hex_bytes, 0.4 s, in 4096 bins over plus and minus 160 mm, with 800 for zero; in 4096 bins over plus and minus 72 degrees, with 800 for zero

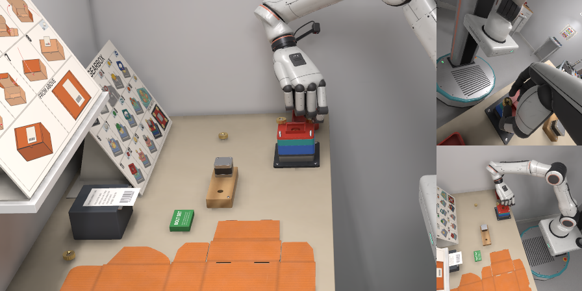R 167 795 1704, 1 100 -4, 36 -4 -93, 14, tips 24 41 154, 24 91 157, 9 62 100, -14 60 87, -31 56 79. Base. Camera 1677, -4 44 90, 100 9 0

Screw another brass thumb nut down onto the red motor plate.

7FC8046DB800800800E5F8008008008008008008007F98217FE80481B809800813800800800
